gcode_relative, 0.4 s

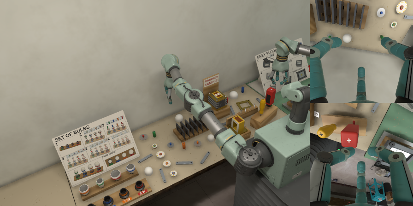R 469 -377 275, 0 0 -100, -16 -99 0, 30, tips 0 -23 147, 20 12 147, -19 11 146. L 668 214 297, 0 0 -100, -65 76 0, 84, tips 0 50 147, 43 -25 146, -43 -25 146. Base. Camera -520 795 1344, 72 -28 -63, -44 -89 -12

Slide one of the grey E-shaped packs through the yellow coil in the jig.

T1 G91 G1 X0.0 Y0.0 Z0.0 A0.0 B0.0 C0.0 S29.7
T2 G91 G1 X-1.8 Y0.6 Z-13.8 A1.0 B0.6 C-1.8 S123.4
T2 M100 (thumb) 0.0 19.4 0.2
T2 M100 (index) 18.0 -10.0 0.2
T2 M100 (middle) -18.0 -10.0 0.2
